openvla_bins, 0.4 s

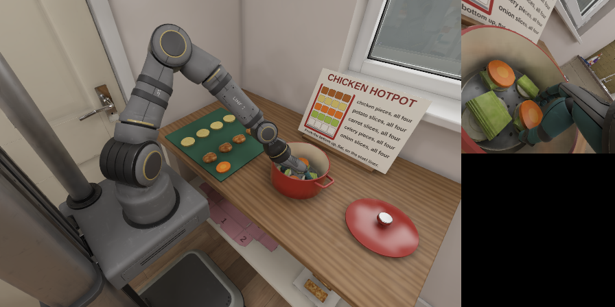R 204 89 763, 4 74 67, 95 19 -26, 60, tips 12 3 104, 18 76 106, 3 75 105. Base. Camera 625, -4 -74 -67

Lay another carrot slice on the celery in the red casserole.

131 87 104 128 125 126 191 128 128 128 128 128 128 128 128 128 128 128 128
